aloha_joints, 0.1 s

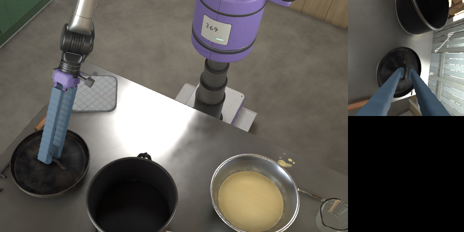R joints 23 54 102 122 15 -52, 912 -269 79, 56 0 -83, 83 0 56, 25. Torso joints 360. Camera 1403 372 1343, -54 -22 -81, -45 89 6
[0.394, 0.944, 1.779, 2.134, 0.262, -0.908, 0.13, 0.360]

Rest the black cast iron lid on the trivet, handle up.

[0.403, 0.892, 1.818, 2.064, 0.256, -0.845, 0.24, 0.360]
